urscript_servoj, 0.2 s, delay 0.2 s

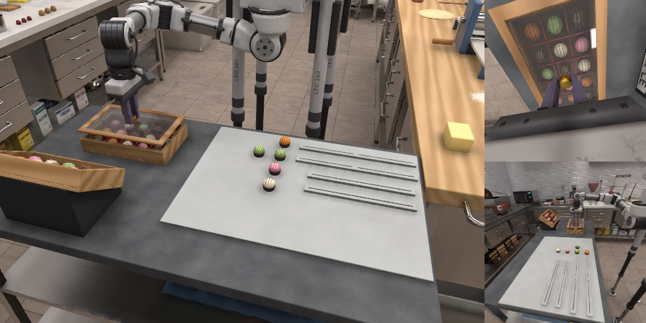R joints 82 101 -81 102 -78 97 -74, 666 -246 90, -1 -1 -100, 100 9 -1, 23. Torso joints 613. Base. Camera 1403 371 603, -75 -30 -59, -37 93 0
servoj([1.4324, 1.7591, -1.4162, 1.7845, -1.3555, 1.6905, -1.2872])
rq_move(202)
set_torso([0.613])
set_base([0.000, 0.000, 0.0000])

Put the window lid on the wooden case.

servoj([1.4307, 1.7567, -1.4195, 1.7865, -1.3581, 1.6879, -1.2838])
rq_move(254)
set_base([0.000, 0.000, -0.0001])
